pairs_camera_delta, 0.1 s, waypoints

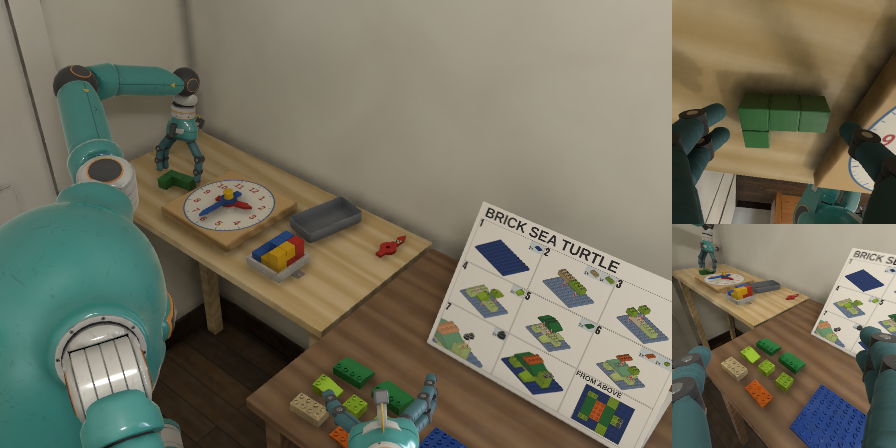R 64 242 1012, 3 -34 94, 99 -10 -6, 126, tips 0 -75 146, 12 74 147, -12 74 147. L -408 -140 1851, -14 91 39, 85 31 -42, 99, tips 0 59 145, 12 -58 147, -12 -57 147. Base. Camera 1013, 1 -81 -58

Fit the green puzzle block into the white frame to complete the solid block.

L: position x=-1 y=+7 z=+3 rotation rx=+0.1 ry=-0.3 rz=-0.4 grip=-6 thumb thumb_x=+0 thumb_y=-7 thumb_z=+0 index index_x=+0 index_y=+4 index_z=+0 middle middle_x=+0 middle_y=+3 middle_z=+0 | base forward=+0 left=+0 turn_left=+0.0
